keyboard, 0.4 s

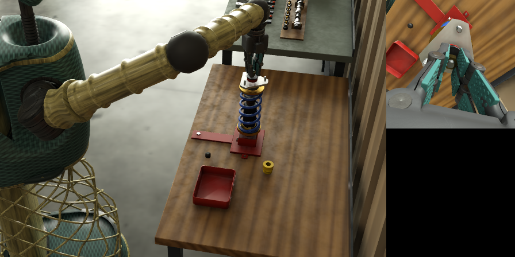R 212 1145 1763, 0 100 -1, 96 0 30, 15. Base. Camera 1490, 0 63 78, 100 0 0

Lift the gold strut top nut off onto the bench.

> q44 x15
